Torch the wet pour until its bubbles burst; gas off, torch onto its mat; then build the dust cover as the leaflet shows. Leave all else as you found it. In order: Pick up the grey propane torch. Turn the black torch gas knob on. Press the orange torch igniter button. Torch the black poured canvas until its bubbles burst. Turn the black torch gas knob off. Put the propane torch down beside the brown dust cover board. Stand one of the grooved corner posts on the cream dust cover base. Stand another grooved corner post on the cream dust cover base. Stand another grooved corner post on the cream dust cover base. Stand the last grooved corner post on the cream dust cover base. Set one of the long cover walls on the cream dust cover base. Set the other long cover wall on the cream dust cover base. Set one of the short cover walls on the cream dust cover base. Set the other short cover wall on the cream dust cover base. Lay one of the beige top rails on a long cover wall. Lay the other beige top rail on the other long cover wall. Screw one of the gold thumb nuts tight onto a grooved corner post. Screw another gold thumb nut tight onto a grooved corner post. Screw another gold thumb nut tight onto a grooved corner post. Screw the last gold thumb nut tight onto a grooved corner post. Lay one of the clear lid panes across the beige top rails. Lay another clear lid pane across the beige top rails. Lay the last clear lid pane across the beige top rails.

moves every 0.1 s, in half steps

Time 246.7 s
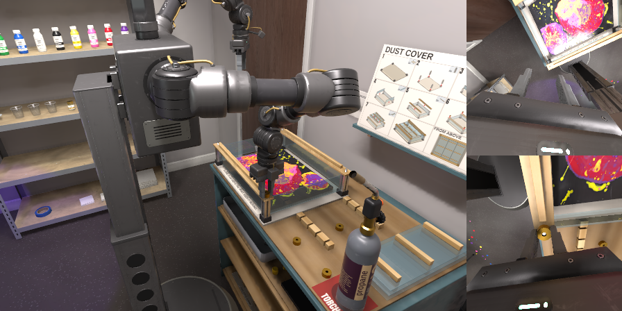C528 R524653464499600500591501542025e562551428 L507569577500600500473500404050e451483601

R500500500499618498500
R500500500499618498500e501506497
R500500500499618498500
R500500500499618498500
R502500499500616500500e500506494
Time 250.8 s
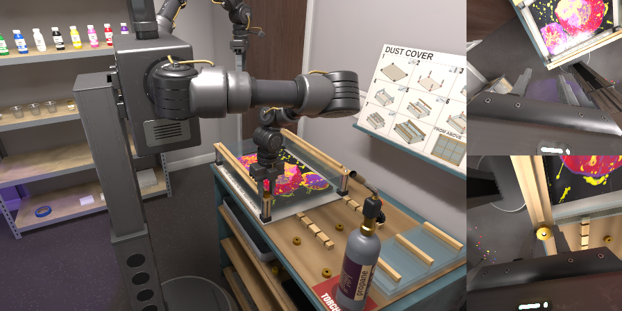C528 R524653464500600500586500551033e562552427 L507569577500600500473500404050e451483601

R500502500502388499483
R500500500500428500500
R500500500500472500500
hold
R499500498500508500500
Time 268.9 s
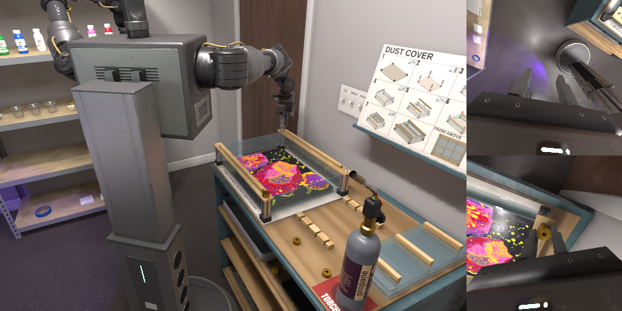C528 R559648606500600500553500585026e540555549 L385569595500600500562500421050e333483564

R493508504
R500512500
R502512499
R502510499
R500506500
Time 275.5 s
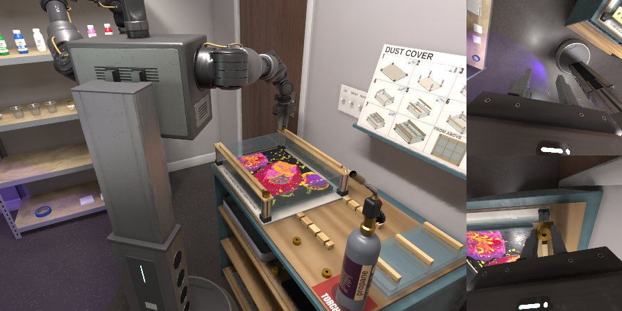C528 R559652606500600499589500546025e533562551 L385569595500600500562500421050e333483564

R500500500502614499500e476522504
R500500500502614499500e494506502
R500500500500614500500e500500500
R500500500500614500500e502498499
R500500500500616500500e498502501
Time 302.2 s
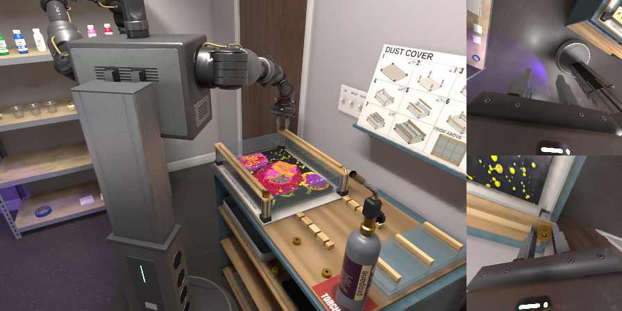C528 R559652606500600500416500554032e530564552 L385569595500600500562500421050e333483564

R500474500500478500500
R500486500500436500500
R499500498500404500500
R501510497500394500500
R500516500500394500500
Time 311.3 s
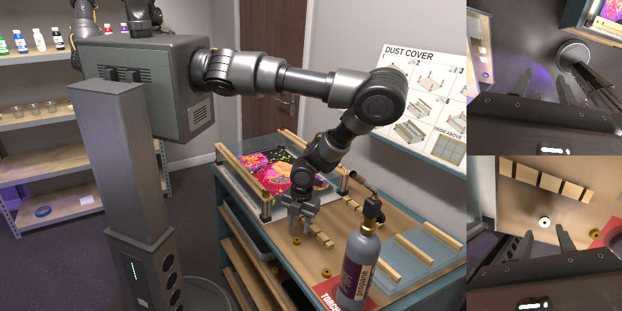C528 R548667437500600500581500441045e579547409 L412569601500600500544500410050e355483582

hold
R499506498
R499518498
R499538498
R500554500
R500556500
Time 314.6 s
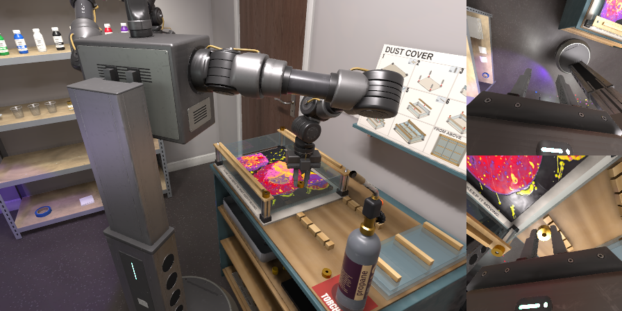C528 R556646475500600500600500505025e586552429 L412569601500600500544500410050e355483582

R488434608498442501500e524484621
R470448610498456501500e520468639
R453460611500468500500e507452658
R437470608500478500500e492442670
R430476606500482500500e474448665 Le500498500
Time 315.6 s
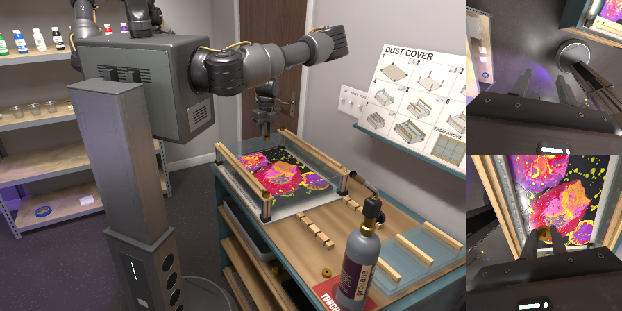C528 R528628532500600499584500554025e574533504 L412569601500600500544500410050e355483581

R427486601502484499500e429490594
R425498591502478499500e424496587
R423512577500474500500
R424528562501468502500
R424542549503462501500
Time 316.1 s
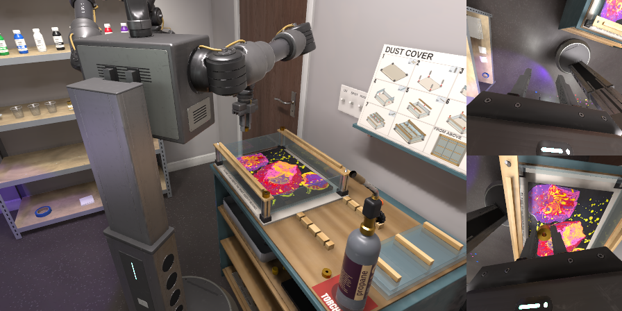C528 R507630554500600499571501571025e554534526 L412569601500600500545500410050e355483582

R425550540502458499500
R422554537500456500500
R424552537501458502500
R429548535503462501500
R442540528502468499500e439538527
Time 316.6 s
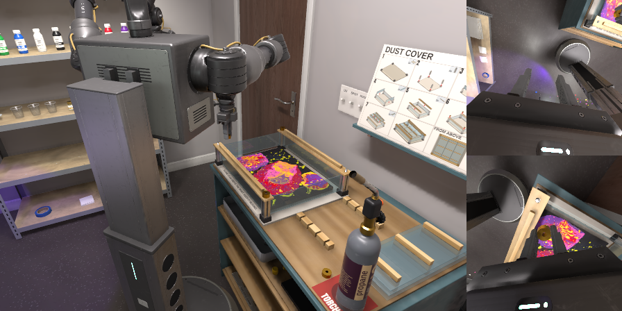C528 R487643565500600499539501592025e534544539 L412569601500600500544500410050e355483582

R458528521502476499500e455526517
R477516512500486500500
R489506506500494500500
hold
hold
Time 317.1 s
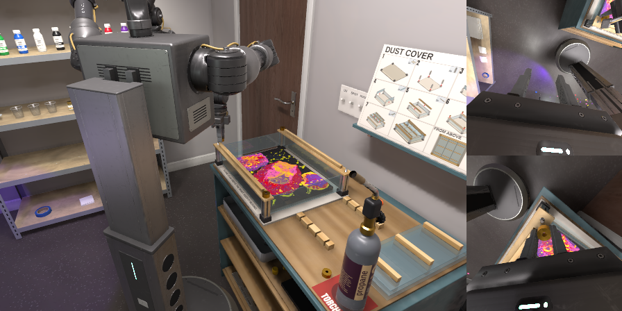C528 R481648568500600500528500596025e526548541 L412569601500600500544500410050e355483582

hold
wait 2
R496502499
R488502502
R482502504
R479502505
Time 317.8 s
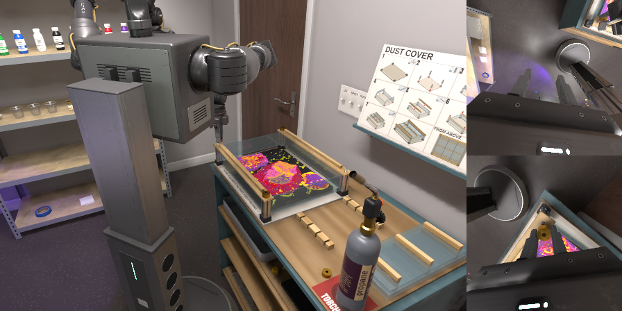C528 R478648568500600500528500596025e525549542 L412569601500600500545500410050e355483582

R484506503
R494508502
R500512500
R500512500
R499510498
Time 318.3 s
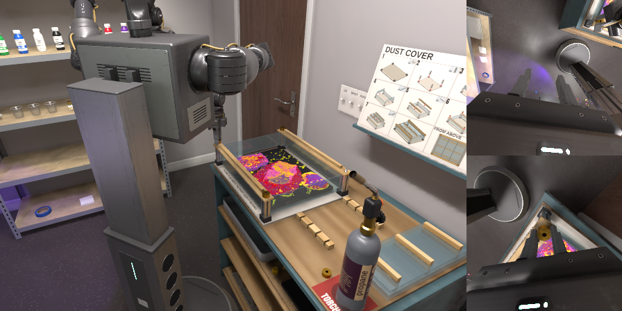C528 R477651569500600500528500596025e522551543 L412569601500600500544500410050e355483582

R500508500
R500504500
hold
hold
hold
R502500499500546500500
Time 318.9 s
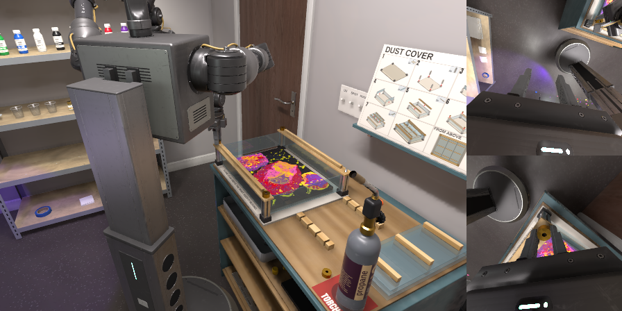C528 R477651569500600500528500596025e522551543 L412569601500600500544500410050e355483582

R500500500500592500500
R499500498500612500500
R501500497500612500500
R502500499501614502500e509514495
R500500500500614500500e505506496
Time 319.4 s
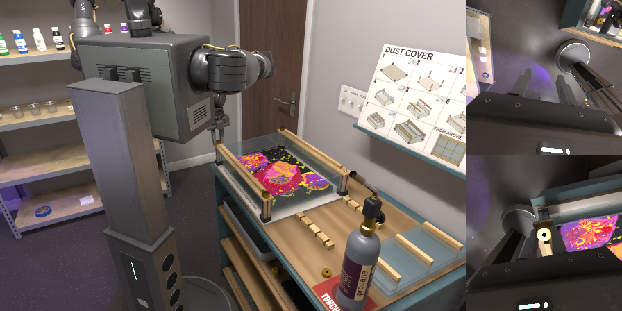C528 R477651569500600500594500533025e524558541 L412569601500600500545500410050e355483582

R500500500500612500500e500498500
R500500500500614500500e497496503
R500500500500614500500e497492503
R500500500500612500500e500502500
R500500500500614500500e498500501
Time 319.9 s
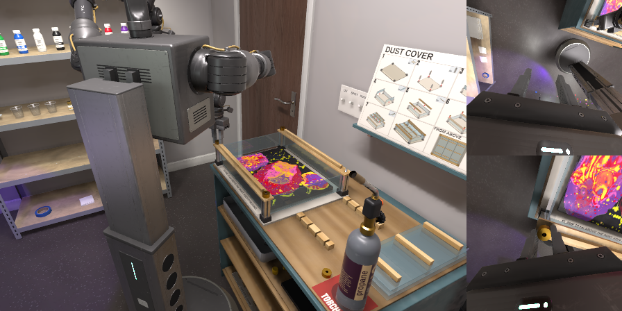C528 R477651569500600500577500436025e524557541 L412569601500600500544500410050e355483581

R502500499500614500500e500502500
R502500499500614500500e500500500
R502500499500614500500e500504500
R500500500499614498500e496500501
R499500498499614498500e496498501
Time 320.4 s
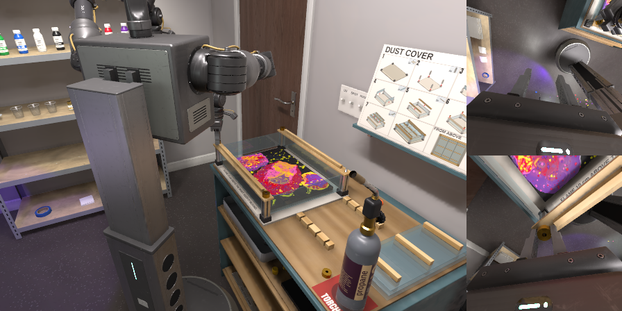C528 R477652569500600500484500401025e524558541 L412569601500600500544500410050e355483581

R501500497500614500500e500500500
R502500499500616500500e502498499
R502500499499614498500e496500501
R499500498499606498510e496502501
R501500497500568500508
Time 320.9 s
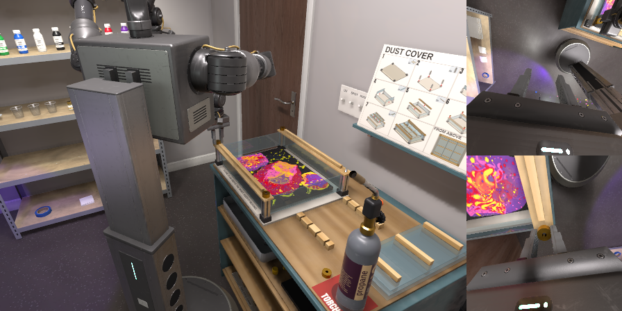C528 R477652569500600500408500462025e524558541 L412569601500600500545500410050e355483581

R502500499500526500500
hold
R500500500498492501500
R497496499500454500500
R498490501500412500500e494466506
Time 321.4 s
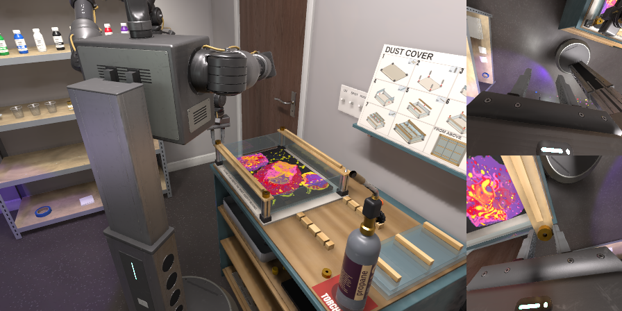C528 R477651569500600500408500460033e525557541 L412569601500600500544500410050e355483581

R500486500500390500500e489456510
R500486500500386500500e492458507
R499492498500388500500e491464505
R502496499500386500500e489470506
R502500499500386500500
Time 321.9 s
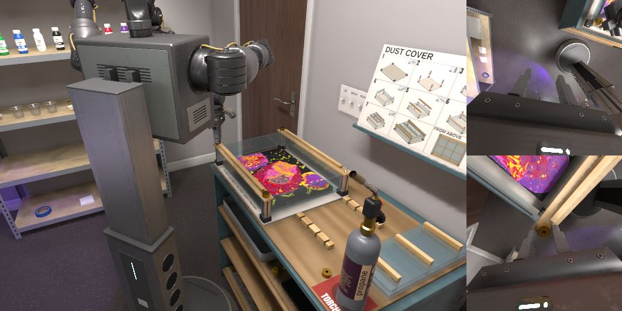C528 R477649569500600500485500401033e522547543 L412569601500600500545500410050e355483582

R500500500500386500500e483468506 Le497500499
R500498500500386500500
R499500498500386500500e487478505
R499500498500386500500e494490502 Le500502500
R502500499500386500500e501498502
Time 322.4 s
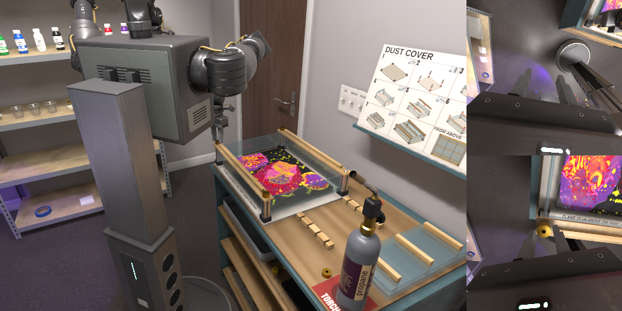C528 R477649569500600500578500438033e518541544 L412569601500600500544500410050e355483581

R502504499501386502500e500504500 Le499500503
R500512500501386502500e501508502
R500512500500386500500e500512500 Le498500501
R498512501500388500500e500514500 Le500500500
R498508501500388500500e502510499 Le500500500
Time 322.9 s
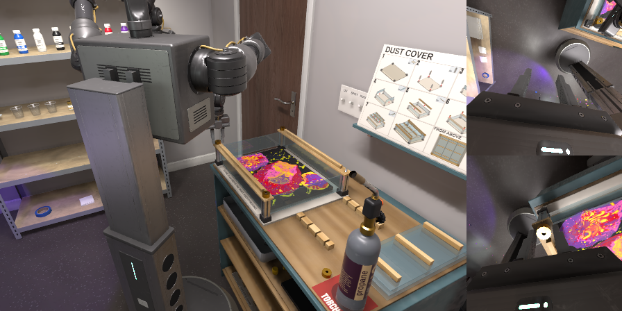C528 R477651569500600500594500535033e518543544 L412569601500600500545500410050e354483582

R500502500500386500500e502504499 Le500500500
R502500499500384500500e500496500 Le500500500
R502500499501394502483e503500501
R500500500501432502500e506508500
R500500500500474500500
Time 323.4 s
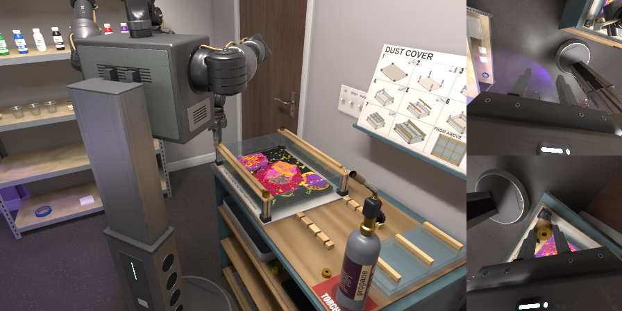C528 R477652569500600500530500596033e519544544 L412569601500600500545500410050e354483582

hold
hold
hold
R499500498500508500500
R499500498500546500500
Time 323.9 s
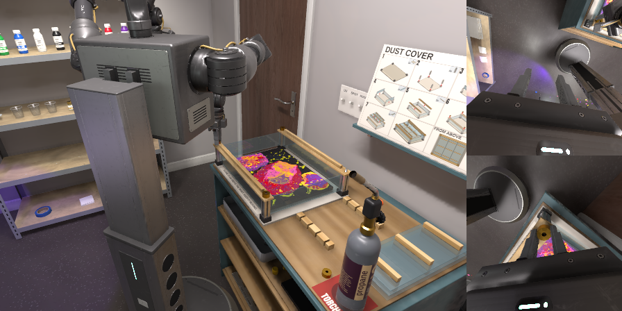C528 R477652569500600500530500596025e519545544 L412569601500600500545500410050e354483582

R500500500500588500500
R500500500500610500500
R500500500500614500500
R500500500500614500500
R500500500500614500500
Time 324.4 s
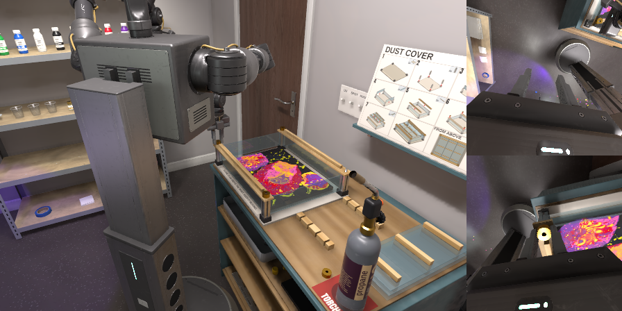C528 R477652569500600500594500534025e523553542 L412569601500600500544500410050e354483582

R500500500499614498500
R502500499500614500500e508526493
R502500499500612500500e505512496
R502500499500614500500e500502500
R500500500499614498500e494498502
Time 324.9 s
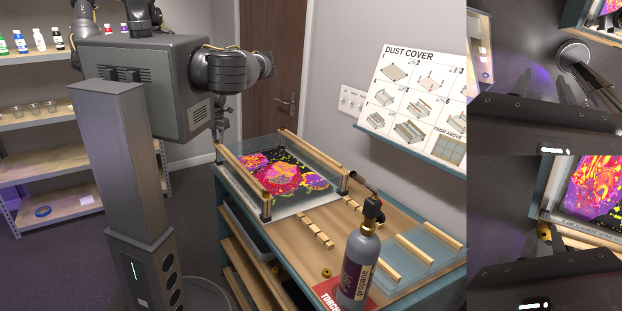C528 R477652569499600500577501436025e525558541 L412569601500600500545500410050e354484582

R500500500497614499500e494500502
R499500498498614501500e500500500
R501500497500614500500e500502500
R501500497500614500500e500502500
R501500497498614501500e500502500
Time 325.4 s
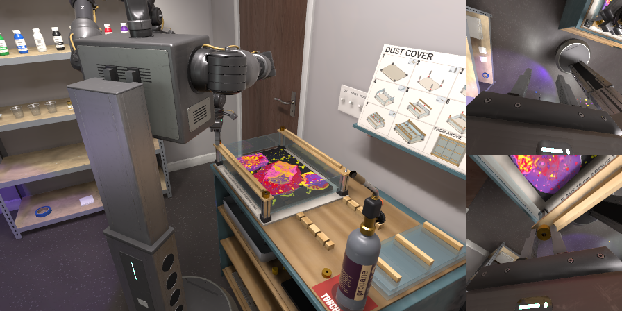C528 R477652569500600501484501401025e525558541 L412569601500600500545500410050e354483582

R499500498498614501500e495494504
R499500498498614501500
R499500498498614501500e498500501
R499500498498606501510
R499500498500568500508
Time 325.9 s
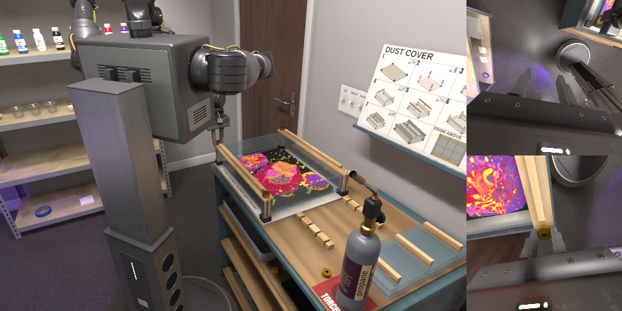C528 R477652569500600500408500461025e524558541 L412569601500600500544500410050e355483582

R501500497500528500500
hold
hold
hold
R500494500500452500500e498476505
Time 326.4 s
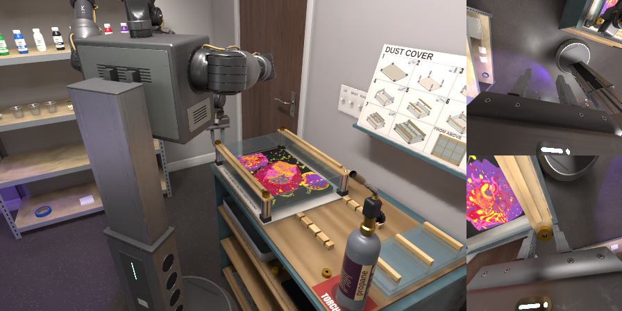C528 R477652569500600500405500470033e525559541 L412569601500600500544500410050e354483582

R500488500500406500500
R500484500500388500500
R499486498500388500500
R500490500500386500500e488460508
R500498500500386500500e482462510
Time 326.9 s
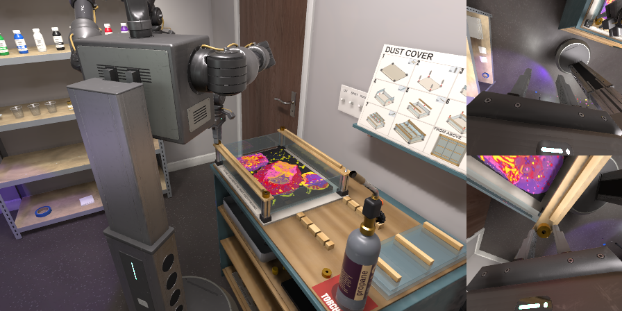C528 R477649569500600500475500403033e523550543 L412569601500600500545500410050e354483582

R500500500500386500500
R500500500500386500500
R500498500500388500500
R500500500500386500500
R500500500500384500500e489482504
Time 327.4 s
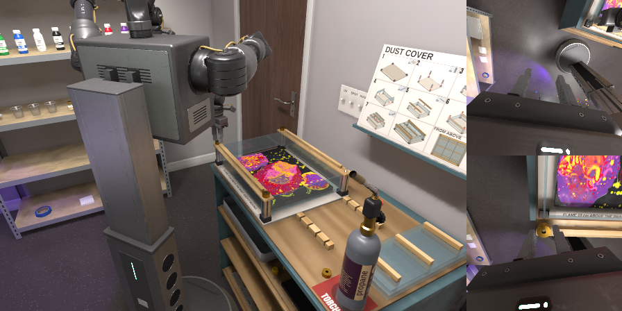C528 R477649569500600500571500430033e519542544 L412569601500600500544500410050e354484582

R500500500500388500500e496496501
R499504498500388500500e500502500 Le503498501
R500510500500386500500e502510499 Le503498501
R502514499500386500500e502518499
R500512500500386500500e500512500 Le498498501
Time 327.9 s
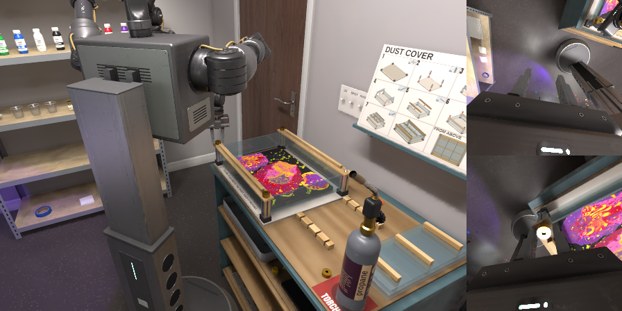C528 R477651569500600500597500526033e518543544 L412569601500600500544500410050e355483582

R500508500500386500500e502508499 Le499500498
R500504500501386502500
R500500500501386502500e501498502
R500498500500394500483e500500500 Le500498500
R501500497500432500500
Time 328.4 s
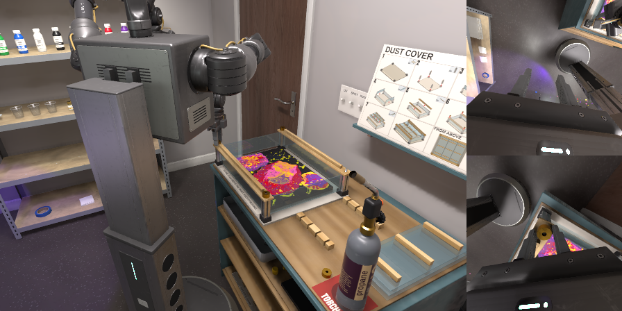C528 R477652569500600500533500595026e518544544 L412569601500600500545500410050e355483582

R500500500500474500500
R500500500500496500500
R500500500500508500500
R499500498500546500500
R499500498500588500500
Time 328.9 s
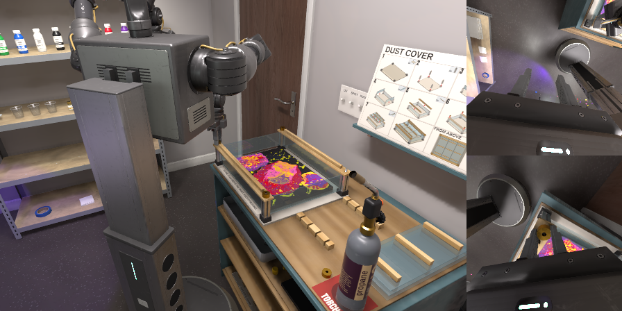C528 R477652569500600500548500588025e519545544 L412569601500600500544500410050e355483582

R500500500500610500500
R500500500500614500500
R500500500500614500500
R500500500500614500500
R500500500500614500500
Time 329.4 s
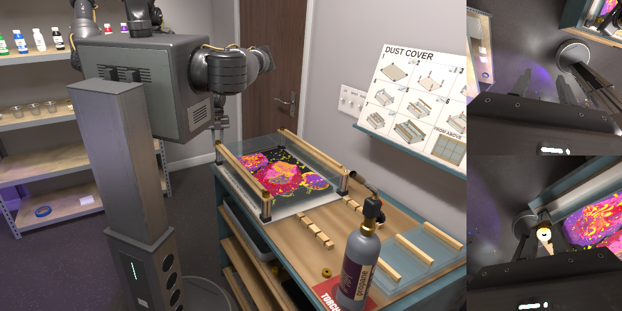C528 R477652569500600500600500504025e523553542 L412569601500600500544500410050e355483582

R500500500500614500500
R502500499500614500500
R502500499499614498500e498504501
R500500500499614498500
R502500499499614498500e498498501
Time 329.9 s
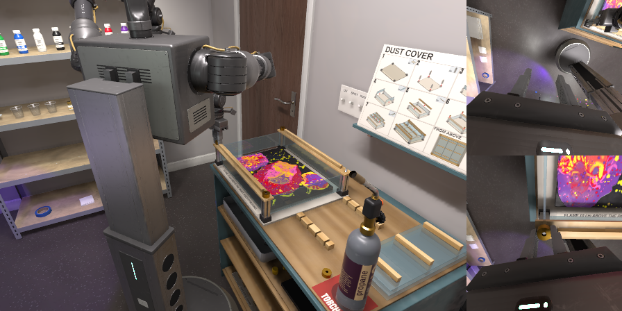C528 R477652569500600500554500416025e525559541 L412569601500600500545500410050e355483581

R502500499499614498500e498496501
R502500499499614498500e498492501
R501500497499614498500e496500501
R501500497500614500500e500500500
R501500497498614501500e498502501
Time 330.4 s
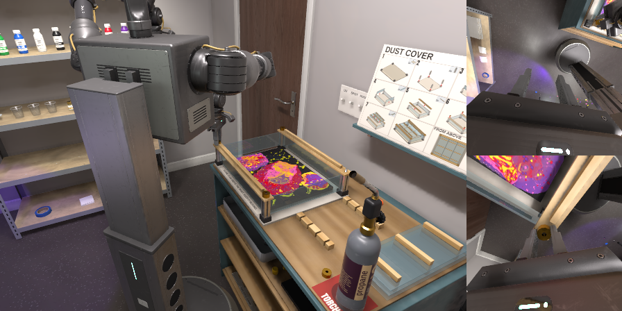C528 R477652569500600501455501411025e525558541 L412569601500600500545500410050e355483581

R502500499498614501500e498502501
R501500497497614499500e496498501
R501500497497606499510e498496501
R501500497498568501508
R499500498500526500500
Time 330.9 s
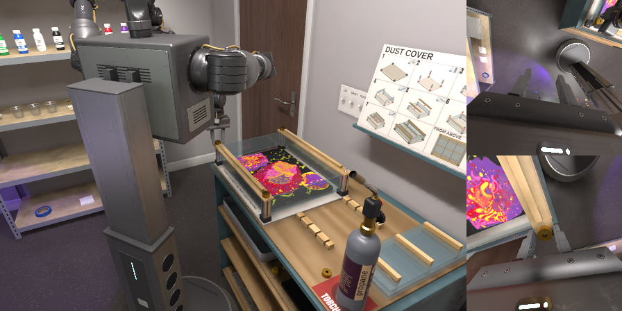C528 R477652569500600500404500472033e525558541 L412569601500600500544500410050e355483582

hold
R500498500500492500500
R500494500500452500500
R500488500500412500500e492466509
R498484501500390500500e491454510
